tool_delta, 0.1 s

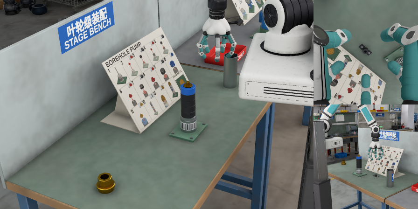R 200 729 1689, -1 100 -1, -61 -1 -80, 81, tips 0 -48 146, 47 -15 146, 29 39 146, -28 39 147, -46 -15 146. Base. Camera 951, -2 49 87, 100 5 0

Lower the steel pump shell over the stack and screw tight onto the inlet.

R493448509501500500501t500500500i500500500m501500500r500501500l499500500 B500500500
